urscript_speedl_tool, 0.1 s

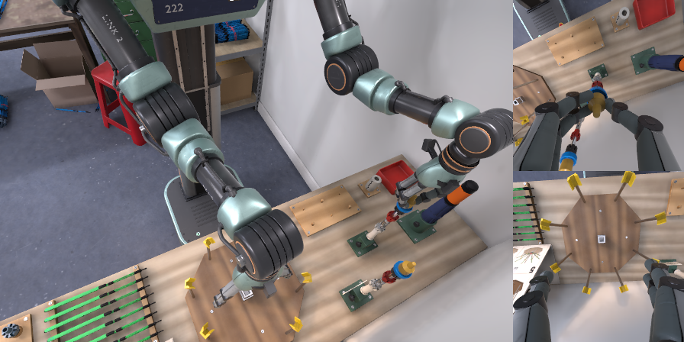R 47 595 133, 0 100 0, 90 0 45, 126, tips 0 -75 146, 12 74 147, -12 74 147. L 417 559 323, 0 100 0, 100 0 3, 14, tips 0 16 145, 12 -15 146, -12 -16 146. Base. Camera 1633, 7 82 56, 100 -9 0

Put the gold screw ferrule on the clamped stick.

speedl(in_tool([0.000, 0.000, 0.000, 0.00, 0.00, 0.00]), a=5) # right
rq_move(0) # right
set_thumb([0.000, 0.000, 0.000]) # right
set_index([0.000, 0.000, 0.000]) # right
set_middle([0.000, 0.000, 0.000]) # right
speedl(in_tool([-0.004, 0.003, 0.000, 0.00, 0.01, 2.11]), a=5) # left
rq_move(255) # left
set_thumb([0.000, 0.000, 0.000]) # left
set_index([0.000, 0.000, 0.000]) # left
set_middle([0.000, 0.000, 0.000]) # left
set_base([0.000, 0.000, 0.00])
